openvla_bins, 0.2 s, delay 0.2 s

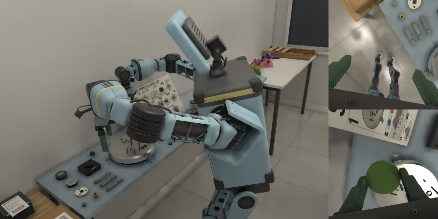R -214 -21 1641, 9 85 52, 97 3 -22, 57. L -224 120 1084, 7 90 43, -6 -42 90, 110. Base. Camera 895, -7 -90 -43

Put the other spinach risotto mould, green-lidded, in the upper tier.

135 121 126 129 134 131 109 128 128 128 128 128 128 255 128 128 128
